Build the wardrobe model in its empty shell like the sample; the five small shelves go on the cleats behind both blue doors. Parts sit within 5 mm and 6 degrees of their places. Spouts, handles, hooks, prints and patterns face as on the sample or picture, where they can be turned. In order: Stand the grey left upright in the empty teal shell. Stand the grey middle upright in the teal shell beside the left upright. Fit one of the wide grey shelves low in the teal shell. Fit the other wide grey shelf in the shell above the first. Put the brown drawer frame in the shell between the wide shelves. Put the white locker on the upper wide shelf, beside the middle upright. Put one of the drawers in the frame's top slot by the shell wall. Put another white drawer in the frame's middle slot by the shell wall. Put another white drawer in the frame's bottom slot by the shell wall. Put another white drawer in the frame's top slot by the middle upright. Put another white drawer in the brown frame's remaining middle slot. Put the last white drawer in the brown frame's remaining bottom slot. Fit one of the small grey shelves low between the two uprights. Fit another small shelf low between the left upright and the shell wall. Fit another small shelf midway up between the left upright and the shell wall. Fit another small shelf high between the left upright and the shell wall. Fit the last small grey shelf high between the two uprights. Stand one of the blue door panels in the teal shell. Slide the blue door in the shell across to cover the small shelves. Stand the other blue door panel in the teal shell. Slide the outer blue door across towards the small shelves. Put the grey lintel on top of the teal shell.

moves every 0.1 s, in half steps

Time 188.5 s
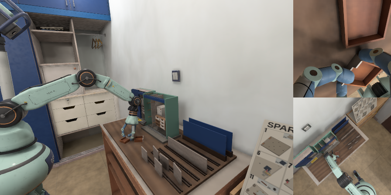C512 R458614465478594474442466426039t500510629i532517647m468517648e408508446

Rt500500498i487495498m515494496
Ri485495497m516496496
Ri484496495m517498495
Ri483497496m518500496
hold
hold
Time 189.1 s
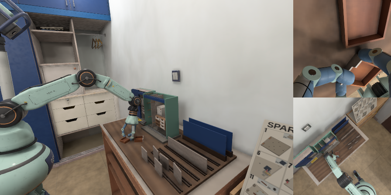C512 R458614465478594474442466426038t500510627i532517648m469516647e408508446

R500494500
R500484500
R500468500500498500500
R502456500500494500500
R508456498500480500500
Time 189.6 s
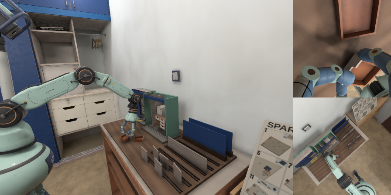C512 R458608465479594473443466425038t500510627i532517648m469517648e407503445

R511466496500464500500
R515476495500450500500
R517482494498442500500
R519486494500438500500
R519488494500438500500
